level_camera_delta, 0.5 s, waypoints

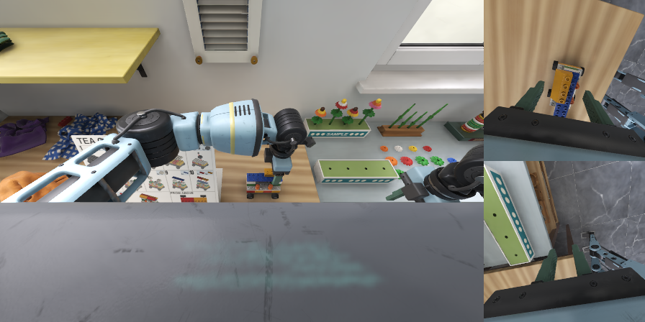R 438 451 146, -1 100 0, 1 0 -100, 30. L 113 490 278, 0 100 0, 0 0 -100, 75. Base. Head 0 57. Camera 624, 0 84 55, 100 0 0

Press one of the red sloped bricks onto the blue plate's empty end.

R500500500 L454456469498500494500 B500500500 E500499
